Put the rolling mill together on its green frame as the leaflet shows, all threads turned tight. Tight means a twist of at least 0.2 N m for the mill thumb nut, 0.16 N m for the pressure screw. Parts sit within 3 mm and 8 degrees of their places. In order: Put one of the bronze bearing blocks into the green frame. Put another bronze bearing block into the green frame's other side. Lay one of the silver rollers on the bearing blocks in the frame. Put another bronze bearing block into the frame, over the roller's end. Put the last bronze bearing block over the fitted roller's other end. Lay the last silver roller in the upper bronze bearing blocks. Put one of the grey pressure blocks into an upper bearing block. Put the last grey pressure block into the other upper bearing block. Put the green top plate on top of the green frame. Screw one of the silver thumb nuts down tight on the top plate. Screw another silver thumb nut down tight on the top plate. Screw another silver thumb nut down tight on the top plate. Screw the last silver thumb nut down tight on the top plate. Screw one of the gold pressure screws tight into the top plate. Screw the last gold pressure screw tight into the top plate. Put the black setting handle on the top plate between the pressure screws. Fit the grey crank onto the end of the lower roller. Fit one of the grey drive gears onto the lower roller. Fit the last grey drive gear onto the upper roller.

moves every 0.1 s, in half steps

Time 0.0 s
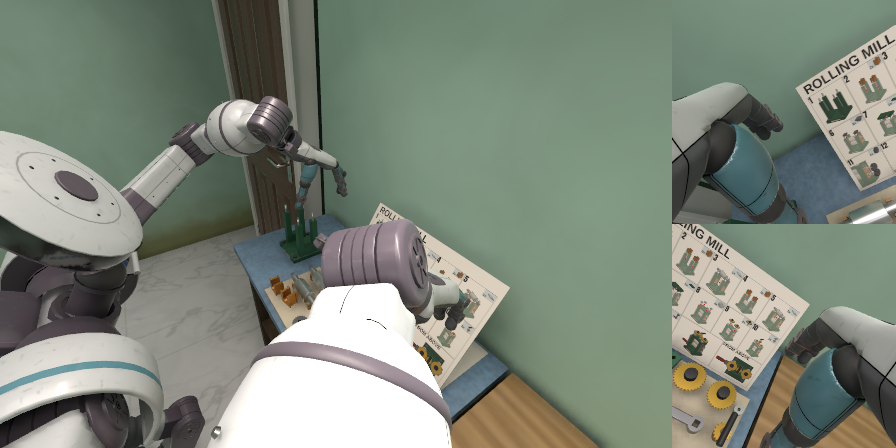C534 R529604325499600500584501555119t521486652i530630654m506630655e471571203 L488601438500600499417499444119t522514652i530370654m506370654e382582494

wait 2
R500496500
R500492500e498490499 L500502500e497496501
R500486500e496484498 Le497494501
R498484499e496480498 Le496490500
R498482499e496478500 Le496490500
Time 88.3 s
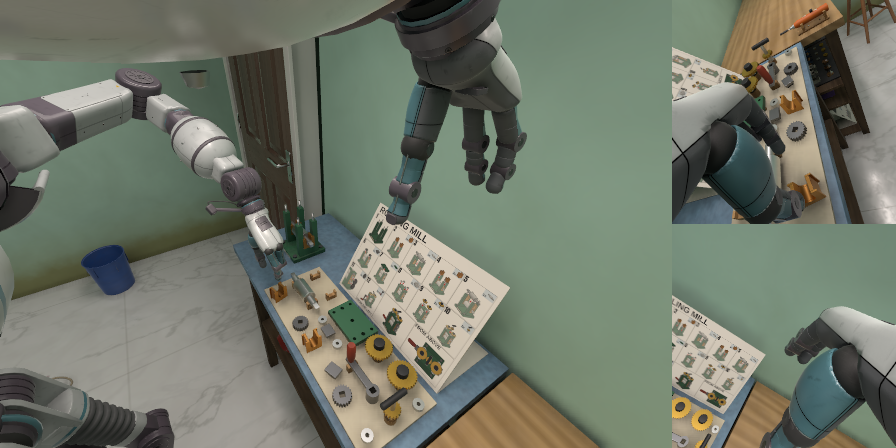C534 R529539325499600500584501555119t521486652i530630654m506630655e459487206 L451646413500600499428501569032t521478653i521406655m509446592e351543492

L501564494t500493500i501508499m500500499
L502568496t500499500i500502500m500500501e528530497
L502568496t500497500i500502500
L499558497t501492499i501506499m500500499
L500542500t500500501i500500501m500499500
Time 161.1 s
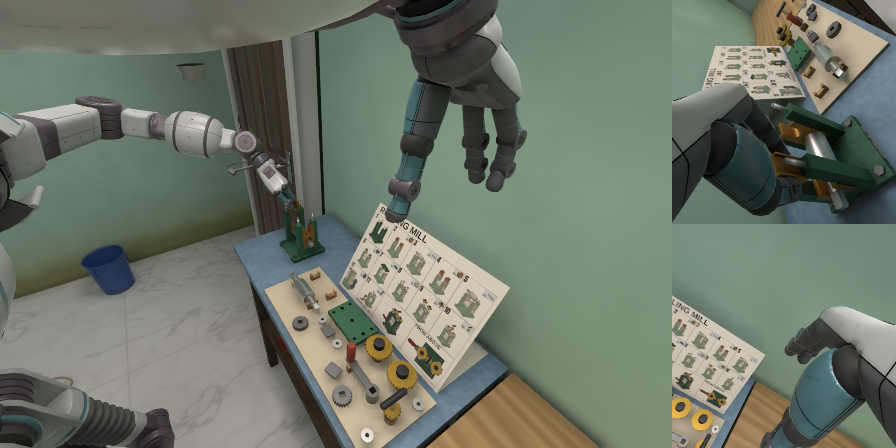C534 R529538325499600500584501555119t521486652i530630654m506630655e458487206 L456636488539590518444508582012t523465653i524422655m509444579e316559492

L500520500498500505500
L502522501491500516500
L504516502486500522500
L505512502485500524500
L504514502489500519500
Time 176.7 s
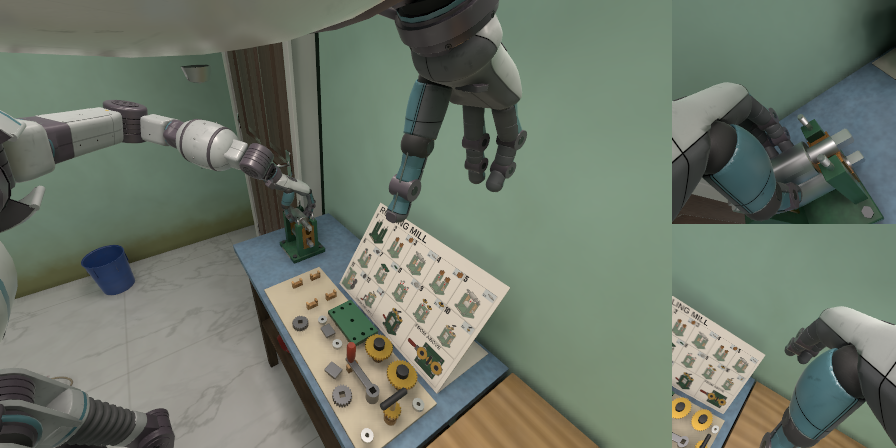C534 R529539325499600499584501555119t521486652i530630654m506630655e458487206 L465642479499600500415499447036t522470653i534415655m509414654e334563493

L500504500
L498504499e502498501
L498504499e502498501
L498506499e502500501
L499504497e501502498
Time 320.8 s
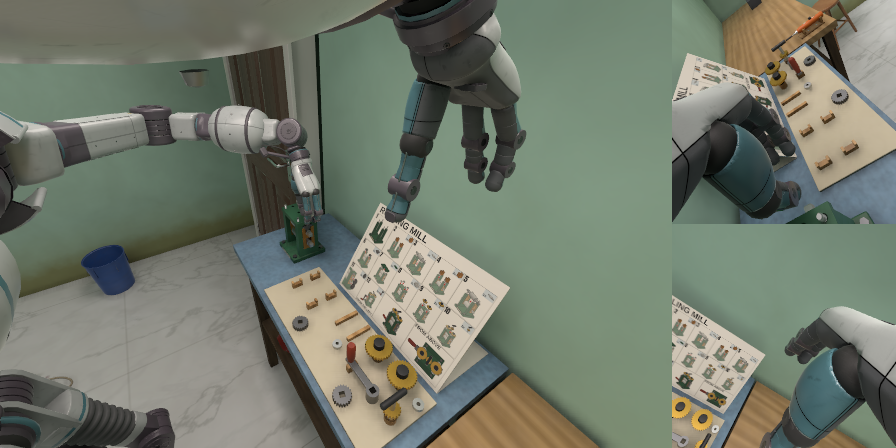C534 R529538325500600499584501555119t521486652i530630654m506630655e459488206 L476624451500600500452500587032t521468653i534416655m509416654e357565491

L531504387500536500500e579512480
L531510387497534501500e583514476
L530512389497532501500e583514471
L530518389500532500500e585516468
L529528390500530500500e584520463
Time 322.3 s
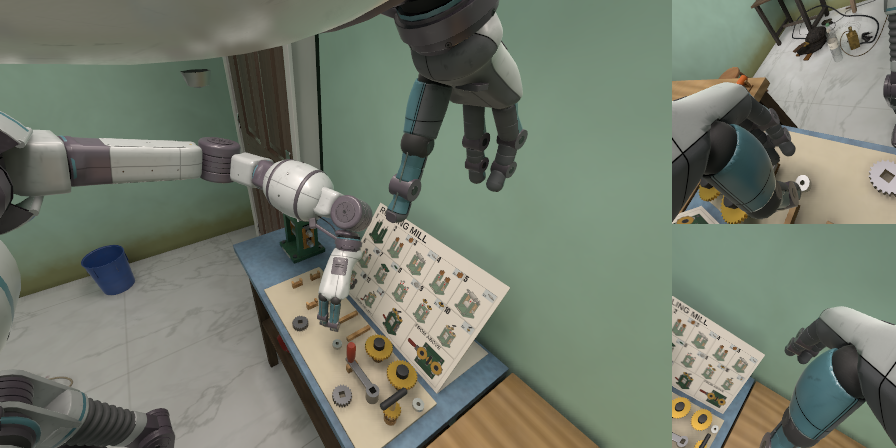C534 R529538325500600499584501555119t521486652i530630654m506630655e459488206 L497650374499600500520501598032t521468653i534416655m509416654e415582458

L505512478
L501502492498502499500
hold
hold
hold
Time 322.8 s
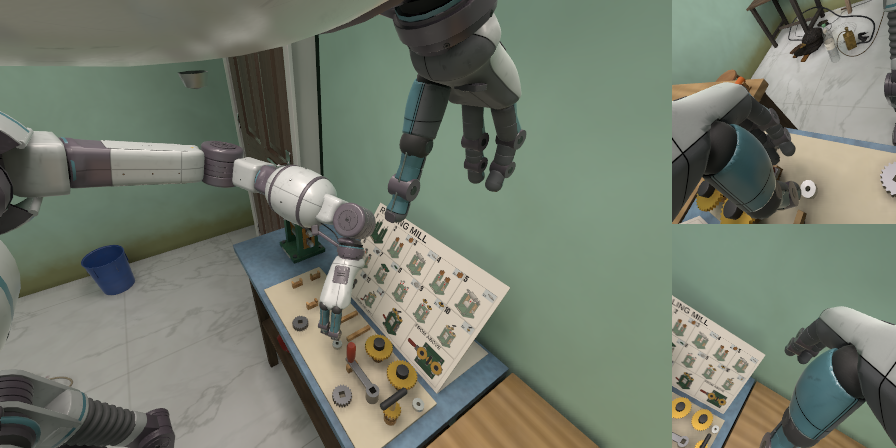C534 R529538325500600499584501555119t521486652i530630654m506630655e459488206 L498651372499600499522501597032t521468653i534416655m509416654e416583455

L502520501
L504542500
L504564500e501528487
L507568499e502528486
L504566500501500498500e499528487
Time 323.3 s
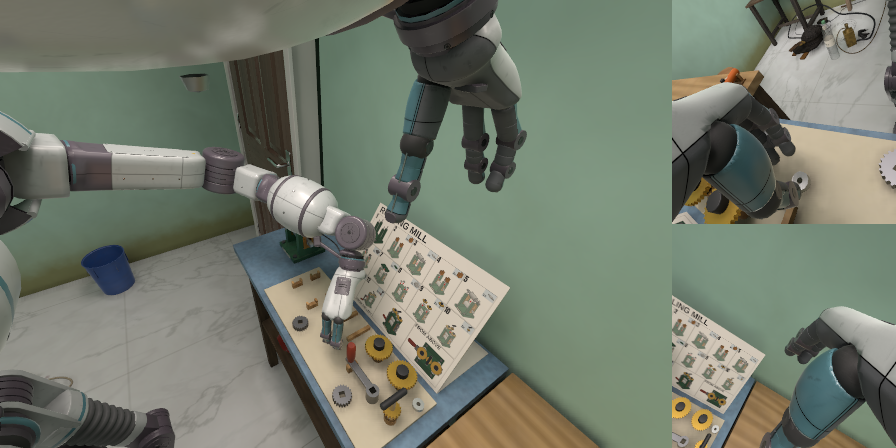C534 R529539325499600500584501555119t521486652i530630654m506630655e459488206 L499662372499600499522501597032t521468653i534416655m509416654e417588453

L501558498e497528488
L500540500
L498530499
L500516500
hold
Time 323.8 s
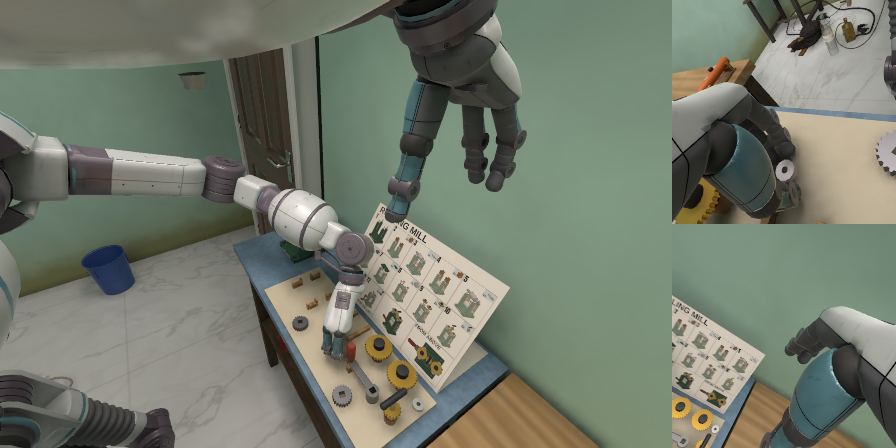C534 R529538325500600500584501555119t521486652i530630654m506630655e459488206 L499671371500600499522501597032t522468653i534416655m509416654e417593451

L500504500
L500504500
hold
Lt500498500i499505499m500503500
L502502501t500496500i500506499m500504500
Li500506500m500504500
L500502500t500496500i500504500m500504500
Lt499496500i500504500m500504500
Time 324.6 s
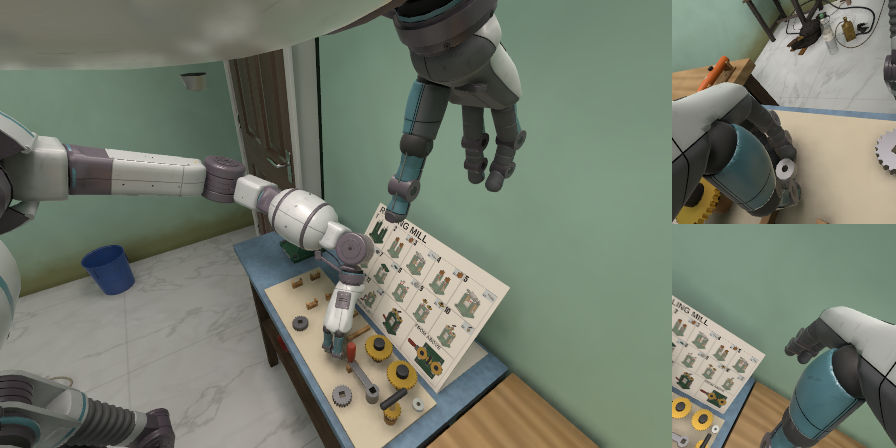C534 R529538325499600500584501555119t521486652i530630654m506630655e459488206 L499671372500600500522500597025t522466653i534422655m509421654e417593451

Lt499495500i500505500m500504500
L500490500t500494500i500505500m500505500
L500468500t500493499i500505500m500504500
L498444510498494499500t500498500i499501500m501500500
L490430528500486500500t500494499i499503499m500501499e474462543
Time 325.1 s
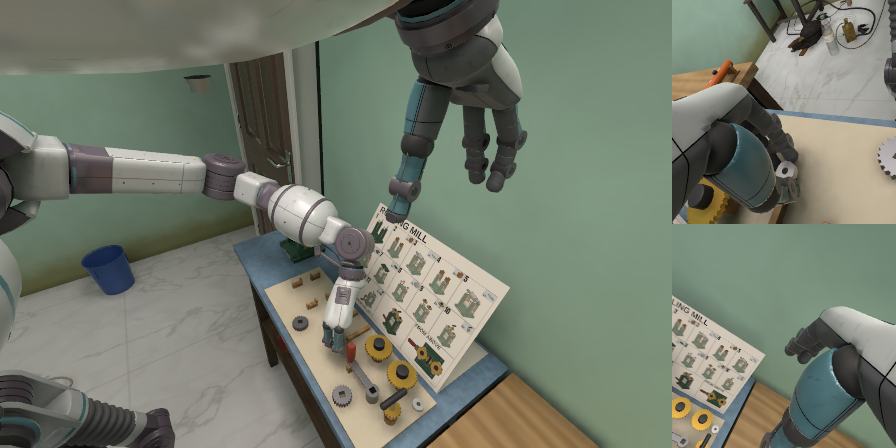C534 R529538325499600500584501555119t521486652i530630654m506630655e459488206 L499666372500600500521500598018t521464654i534426655m509425655e416591453

L482436551499476502500t501491497i499504498m500503498e456462559
L476448568499468502500t501490497i499505498e439466569
L472464577497462501500t501490497i499506498m500505498e424476571
L470468581498460499500e418478571
L472466582498460499500e417476564
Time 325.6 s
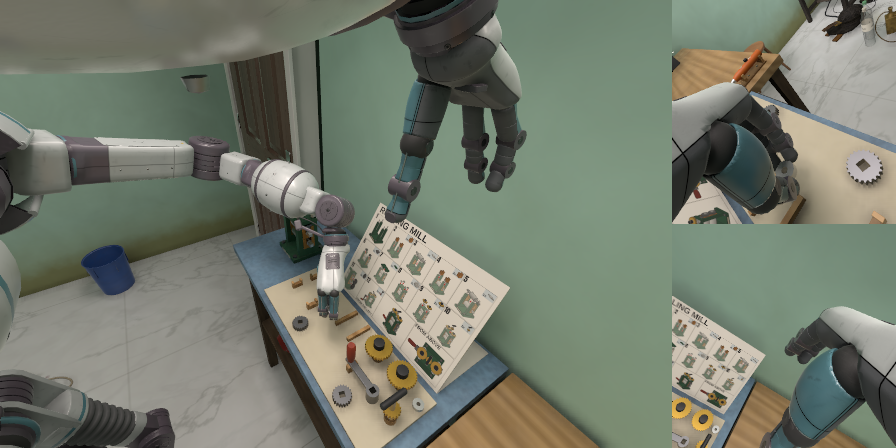C534 R529538325499600500584501555119t521486652i530630654m506630655e459488206 L493653388500600500494500600017t521463653i534426655m509425654e401583469

L470468581500462500500e417476557
L473466580500462500500e419472554
L471468579498462499500e419472549
L471468579497462501500
L472464582500462500500
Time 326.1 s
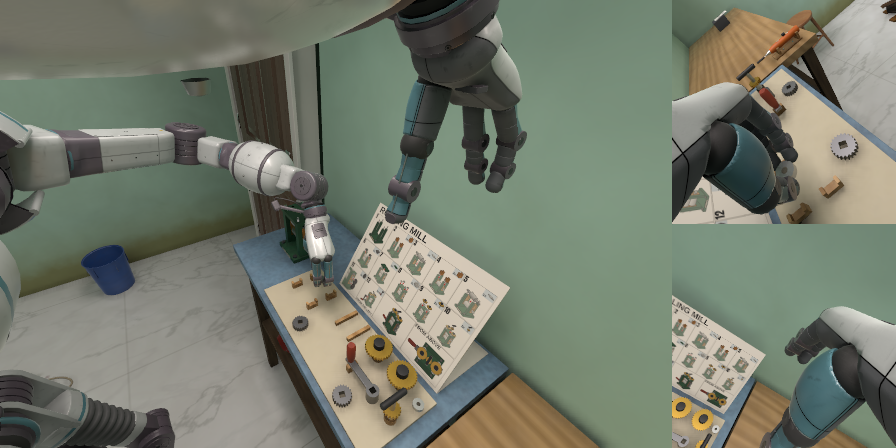C534 R529538325499600500584501555119t521486652i530630654m506630655e459488206 L486645408501600499461501592017t521463653i534426655m509425654e380576482

L473466580500460500500
L471468579500460500500e420468532
L471466579500462500500e422466528
L472466582500462500500e423466525
L473468580500462500500e425472521
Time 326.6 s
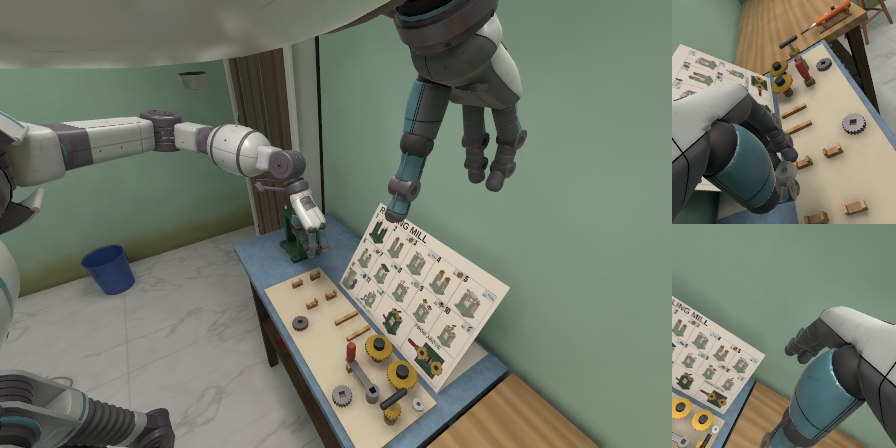C534 R529538325499600500584501555119t521486652i530630654m506630655e459488206 L479636428501600499433501574017t521463653i534426655m509425654e360568490

L473468580500462500500e426472518
L473466580500462500500e428472514
L471466579500460500500e430474510
L471466579500460500500e432476509
L471466579500462500500e436476506
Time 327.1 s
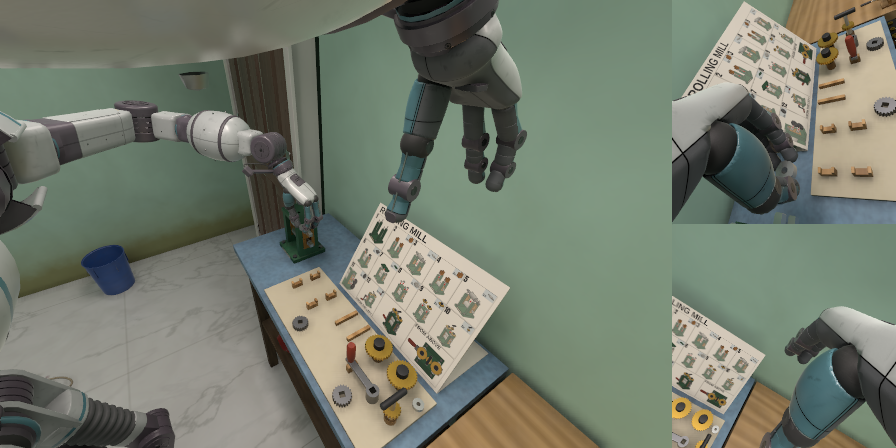C534 R529538325499600500584501555119t521486652i530630654m506630655e459488206 L472628448501600499412501547017t521463653i534426655m509425654e342562493

L474470578500464500500e441478504
L475472574500464500500
L481488557500472500500
L488512532500484500500
L495522511502494501500
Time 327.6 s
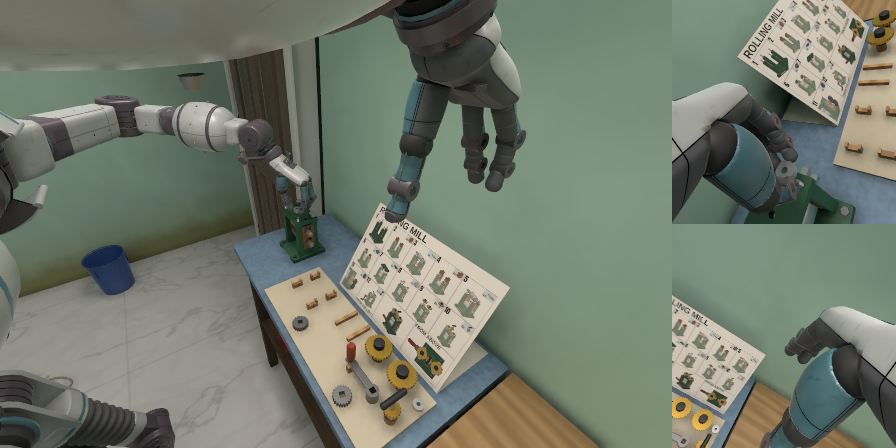C534 R529538325499600500584501555119t521486652i530630654m506630655e459488206 L467624464501600499403502523017t521463653i534426655m509425654e331559494

L499518502
hold
hold
hold
hold
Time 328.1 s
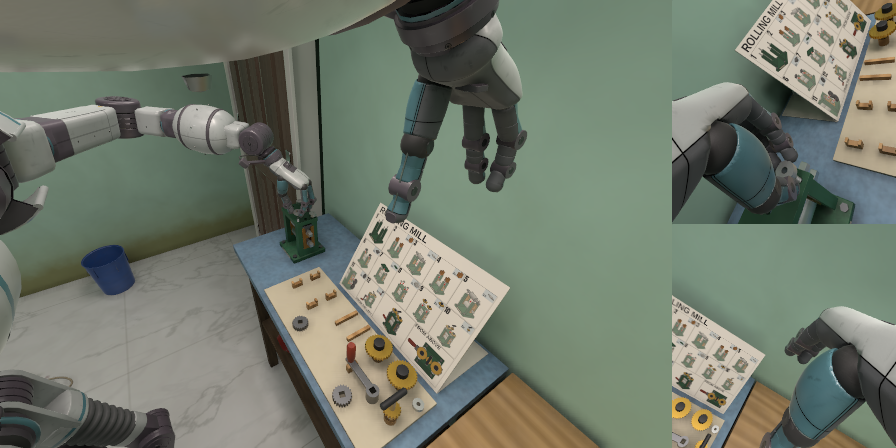C534 R529538325499600500584501555119t521486652i530630654m506630655e459488206 L466626464501600500402501522017t521463653i534426655m509425654e331559494

hold
hold
L502502501
L502506501498500499500
L502510501
L499512502
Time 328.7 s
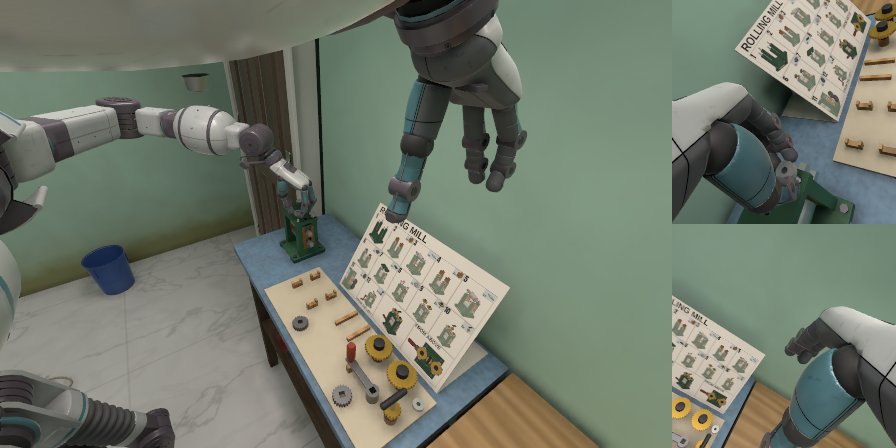C534 R529538325499600500584501555119t521486652i530630654m506630655e459488206 L467627464501600499402502522017t521463653i534426655m509425654e331560494

L499512502
L500512500
L500512500
L500510500
L500510500
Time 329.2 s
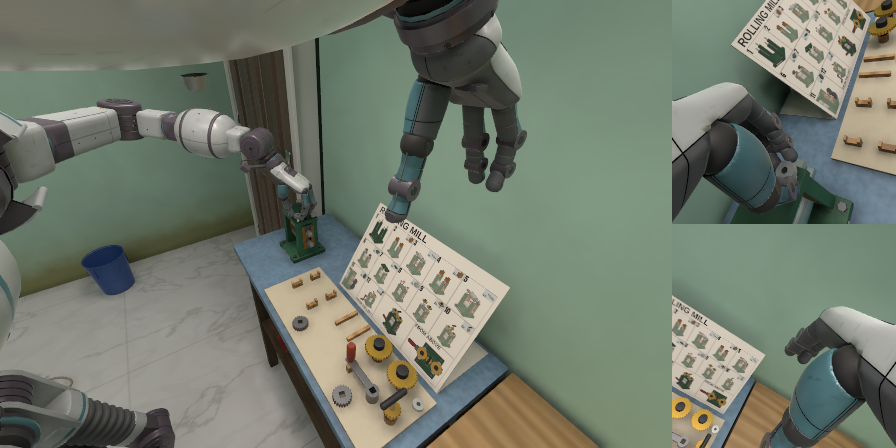C534 R529538325499600500584501555119t521486652i530630654m506630655e459488206 L467630464501600499402502522017t521463653i534426655m509425654e331561494

L500510500
L500512500
L500512500
L500510500
L500500500
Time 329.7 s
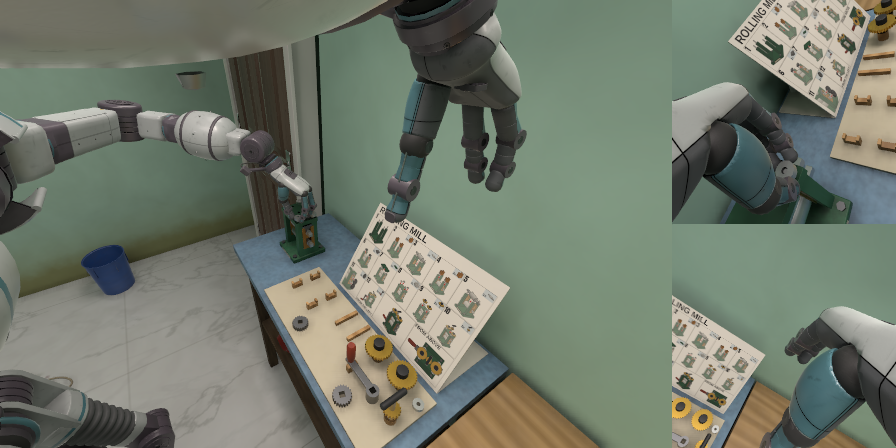C534 R529538325500600500584501555119t521486652i530630654m506630655e459488206 L467632464502600499402502522017t521463653i534427655m509426654e331562494

hold
hold
hold
hold
hold
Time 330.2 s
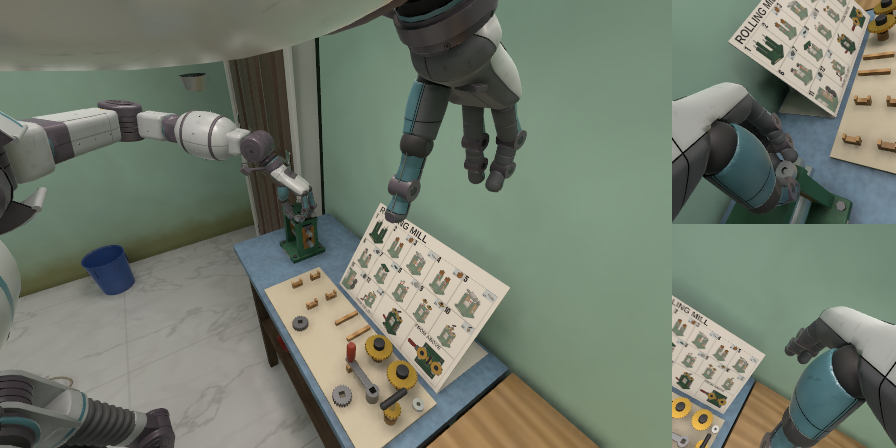C534 R529538325499600500584501555119t521486652i530630654m506630655e459488206 L467632464501600499402502522017t521463653i534427655m509425654e331562494

L500500500500524500500
L500500500500550500500
L502500501500568500500
L502500501500572500500
L502498501500576500500
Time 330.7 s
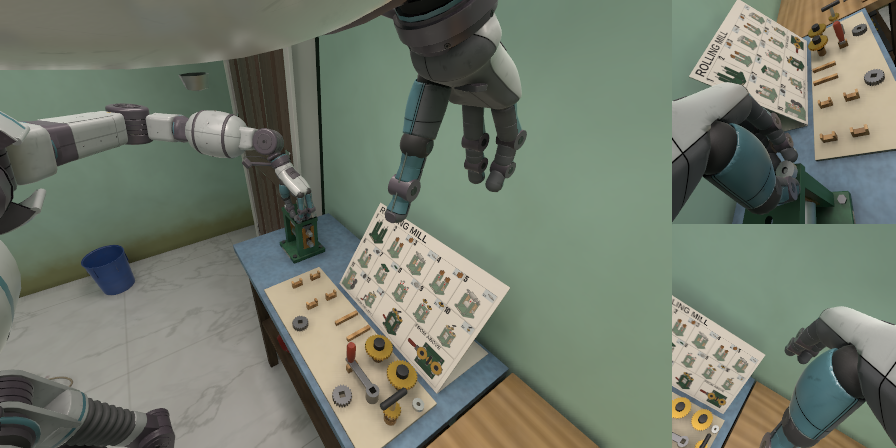C534 R529538325500600499584501555119t521486652i530630654m506630655e459488206 L467632464502600499423502563017t522463653i534426655m509426654e336564493

L502498501500576500500e563516495
L501498503499576502500
L501498503501576503500
L501500503501576503500e582508488
L501500503502576501500
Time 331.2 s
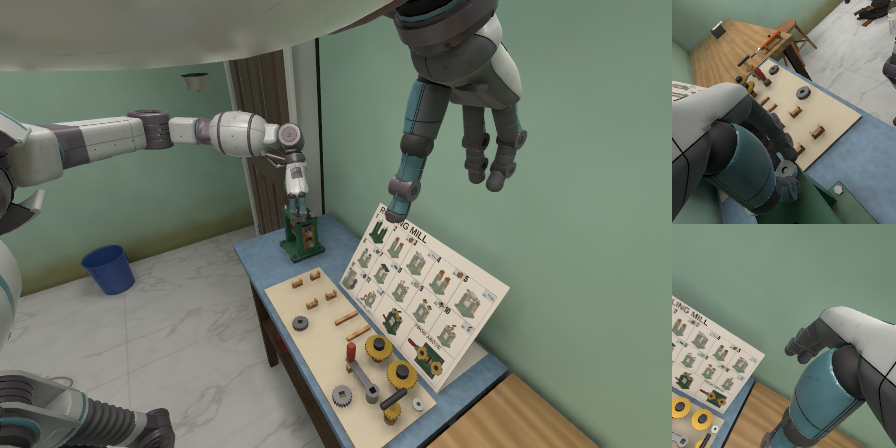C534 R529538325500600499584501555119t521486652i530630654m506630655e459488206 L467632464502600498477503597017t522462653i534426655m509425654e352568492

L501498503502576501500
L501498503501578503500e585496481
L503498503503578503500
L503498503504576502500
L501498503504554502500
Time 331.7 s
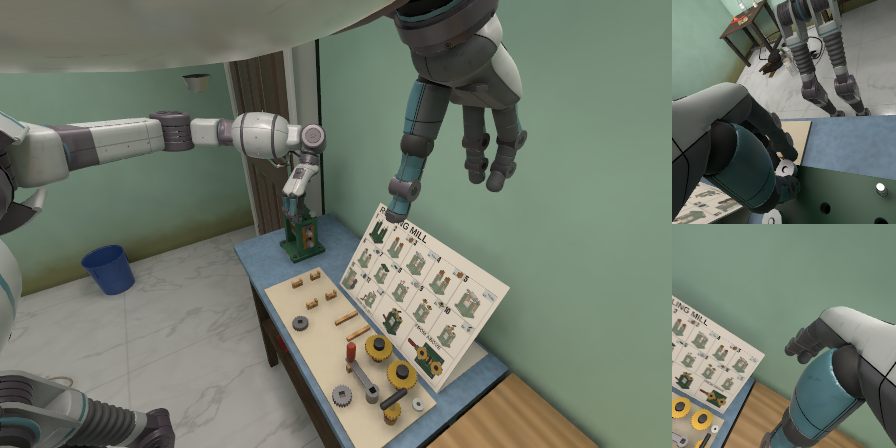C534 R529538325500600499584501555119t521486652i530630654m506630655e459488206 L467631464501600497541502591017t522462653i534425655m509425654e371569487

L501498503503526503500t500492499m499506498
hold
L501498503502502501500
hold
hold
L500500500500500500500
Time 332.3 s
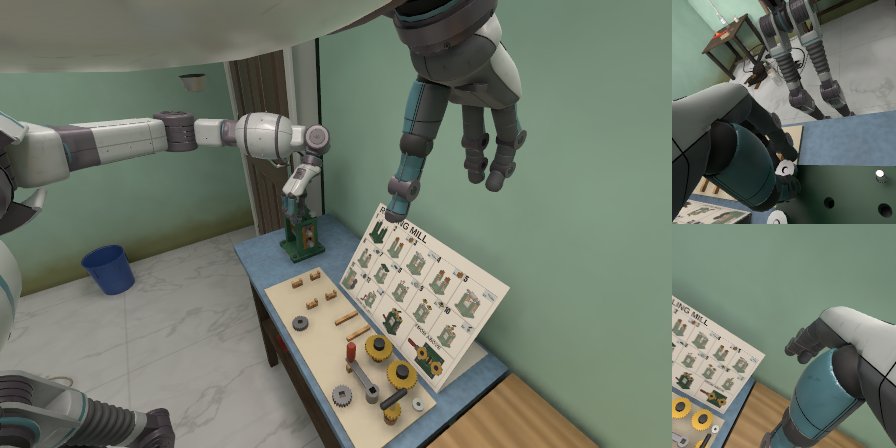C534 R529538325499600500584501555119t521486652i530630654m506630655e459488206 L467631464500600498547502588017t522462654i534425655m509425654e375568486

hold
hold
hold
L500500500
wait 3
Lt499493498i499506499m500504499
Lt500497499i500502499m500502499
Lt500501500i500499500m500499500
hold
Li500499500m500499500
Lt500501500i500499500m500499500
Lt500502500i500498500m500498500
Lt500506500i500493500m500493500
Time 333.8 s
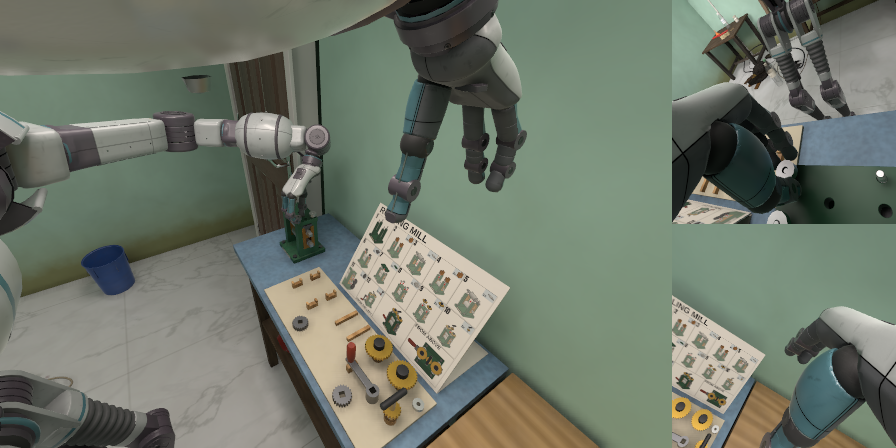C534 R529538325499600500584501555119t521486652i530630654m506630655e459488206 L467631464500600498547502588022t522465654i534423655m509423655e375569486

Lt500505500
Lt499502500i499495500
hold
hold
L500500500500498500500t500499500
L502500501502478501500t500499499
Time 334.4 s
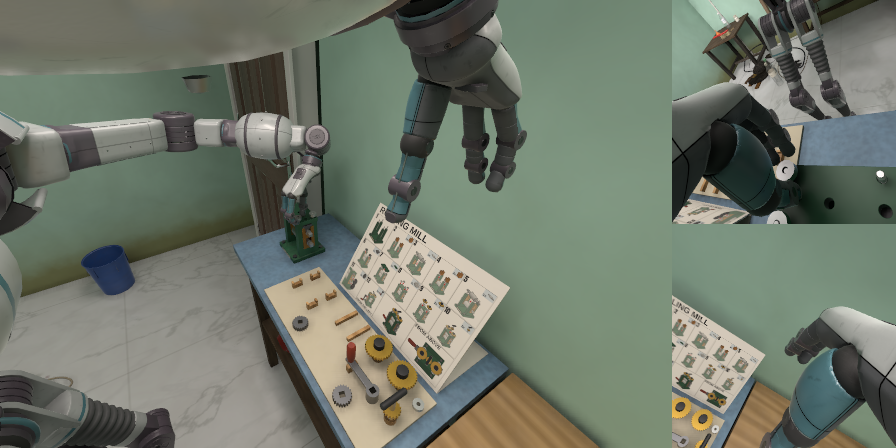C534 R529538325499600500584501555119t521486652i530630654m506630655e459488206 L467631464500600498546502589031t521468654i533417655m509417655e375569486

L503502503502454501500
L500502504503438499500e444502517
L499502502501436498500
L498498490496454498500
L497500477492480499500
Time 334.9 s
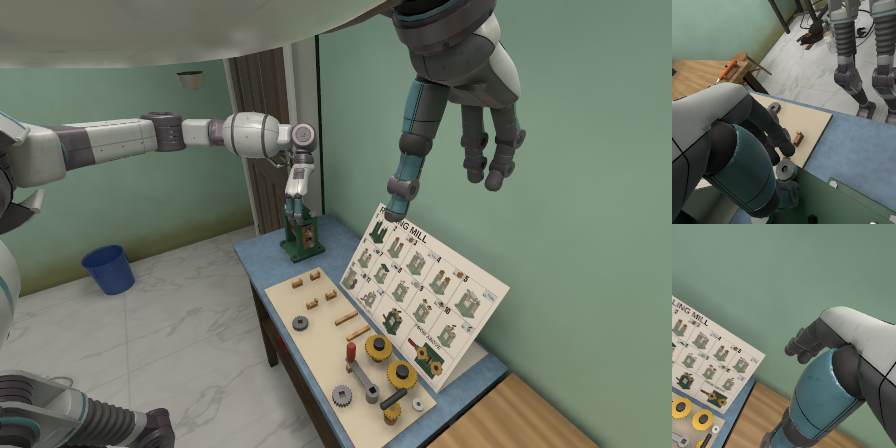C534 R529538325499600500584501555119t521486652i530630654m506630655e459488206 L467632463500600498503502600031t522468653i533417655m509417655e364569489

L502500475492496499500
L511500481
L514500484t500495500
L511500485t499492499
L508502486t500489499
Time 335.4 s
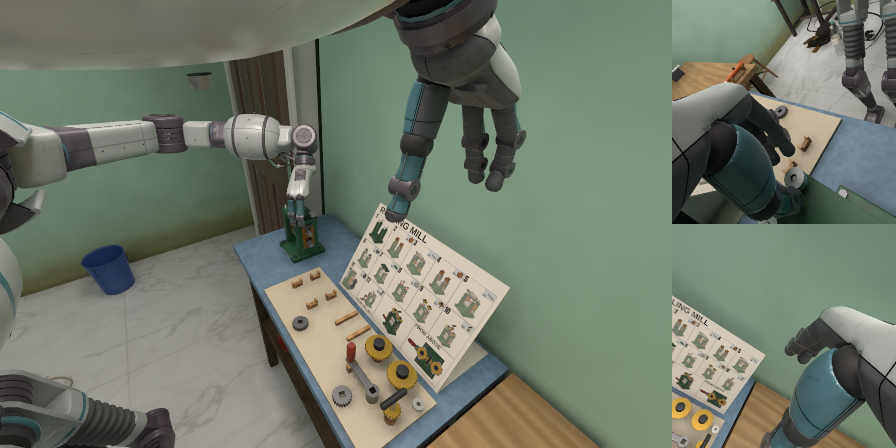C534 R529539325499600499584501555119t521486652i530630654m506630655e459488206 L469632460501600496503504600039t520475654i533417655m509417655e364571489

L507502485t500487499
L504502482t502486498
L502500481t503485498e502494501
L497500483t506485498
L494498484t507487498
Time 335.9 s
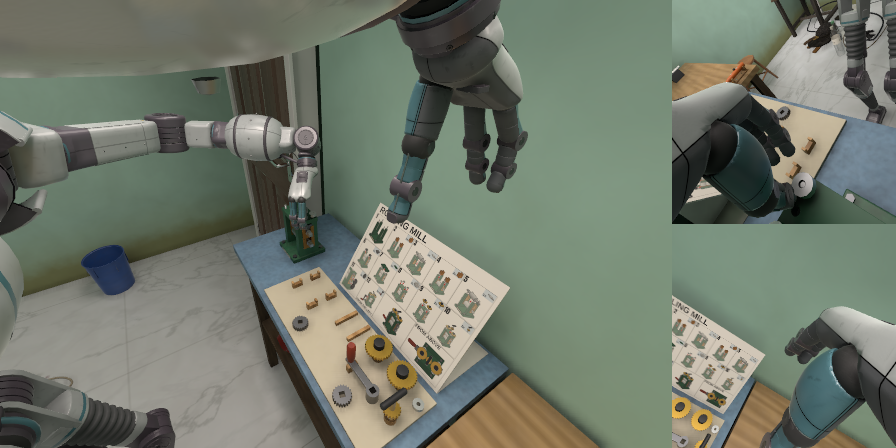C534 R529539325499600499584501555119t521486652i530630654m506630655e459488206 L470632457501600496503504600029t516465653i533417655m509417655e366570489

L489498486t509489498
L487498490t509494499
L485500493t508499500
L486502498t507504501
L487502501t505507502
